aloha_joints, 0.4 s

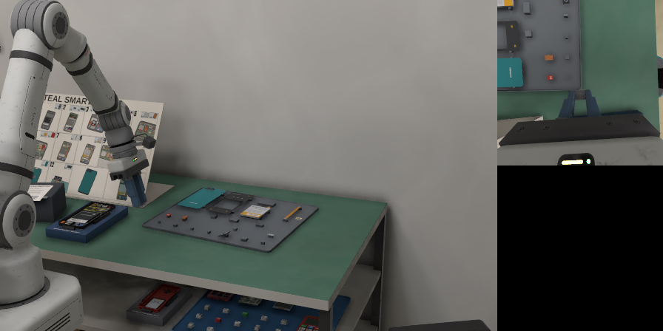R joints -4 23 117 -23 43 -69, 518 -26 874, 0 -26 -96, -100 -1 0, 20. Torso joints 427. Base. Camera -952 -995 1539, 87 39 -31, 41 -91 -1
[-0.072, 0.408, 2.040, -0.396, 0.751, -1.210, 0.18, 0.427, 0.000, 0.000, 0.000]

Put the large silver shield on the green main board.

[-0.292, 0.433, 1.999, -0.350, 0.816, -1.057, 0.16, 0.427, 0.000, 0.000, 0.000]
